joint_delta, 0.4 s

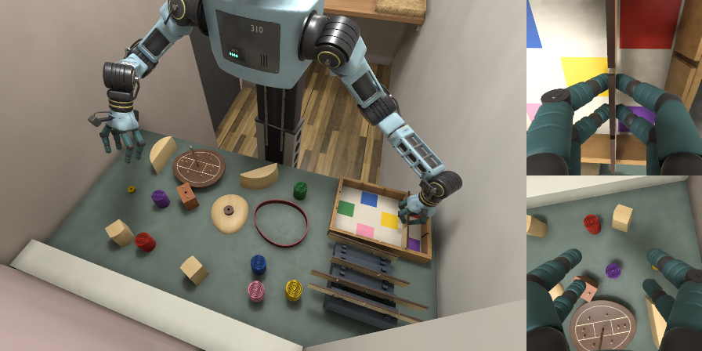R joints 23 47 -24 126 -142 94 -48, 491 -241 1174, 50 0 -87, -1 -100 0, 63, tips 19 -40 131, 19 40 131, -19 40 131, -19 -40 131. L joints -25 29 53 70 -140 81 41, 138 634 901, 2 -5 -100, -15 99 -5, 0, tips 19 6 130, 19 -8 130, -19 -8 130, -19 6 130. Torso joints 925. Base. Camera 731 388 1769, -49 -29 -82, -47 88 -3

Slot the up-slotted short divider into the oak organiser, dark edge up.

R500500500500500500500501t500500500i500500500m500500500r500500500 L524507477438496458483500t500475484i500537472m500536472r500465472 B500500500
